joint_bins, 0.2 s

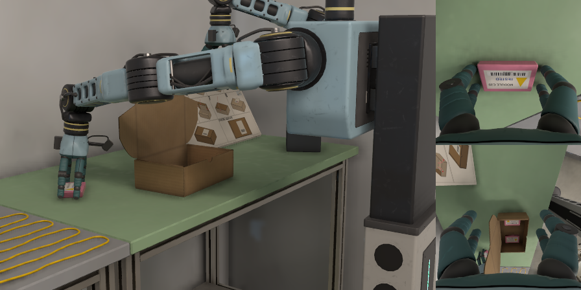R joints 104 46 -82 92 100 -108 -132, 491 -222 270, 0 -1 -100, -100 0 0, 102, tips 19 -59 131, 19 59 131, -19 59 131, -19 -59 132. L joints 82 15 -97 36 86 -75 -27, 649 217 17, 9 8 -99, -64 77 1, 103, tips 18 60 131, 19 -60 132, -19 -60 131, -19 60 132. Torso joints 735. Base. Camera -431 1225 417, 53 -82 -20, -84 -54 0

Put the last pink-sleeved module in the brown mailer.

128 128 128 128 128 128 128 231 128 128 128 128 128 128 128 128 128 128 128 128 128 128 128 128 128 128 128 221 128 124 128 128 132 128 128 132 128 128 124 128 128 128 128 128
